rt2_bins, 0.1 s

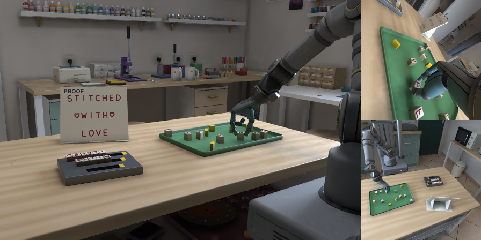R 495 -88 32, 0 0 -100, 80 60 0, 9, tips 12 23 104, 13 54 106, 5 36 62. Base. Camera -278 638 307, 82 -53 -22, -54 -84 1

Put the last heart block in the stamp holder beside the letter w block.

0 128 130 138 128 128 128 255 128 131 127 128 125 127 128 128 127 128 128 128
